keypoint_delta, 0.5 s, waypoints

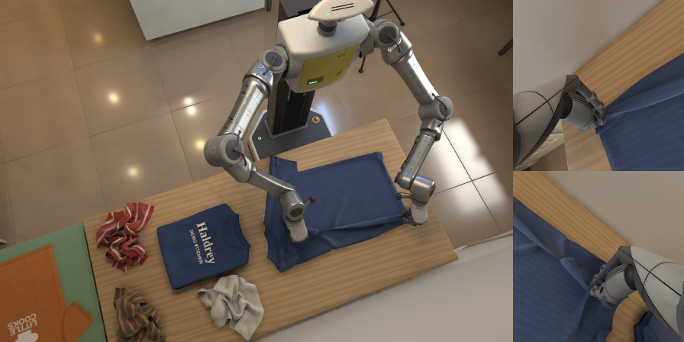R 174 1560 283, -7 98 20, 32 21 -92, 0, tips 17 40 135, 24 54 135, 7 54 136, -11 51 132. L 649 1602 353, -7 98 20, -32 -21 92, 0, tips 17 -41 135, 25 -57 136, 6 -55 137, -11 -52 132. Base. Camera 2459, 0 94 33, 100 0 0

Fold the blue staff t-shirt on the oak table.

R495534517495497512494499512t503525490i498486494m499492496r500500500 L499515503497495511497497512t503476490i497513495m500510495r500500500 B500500500
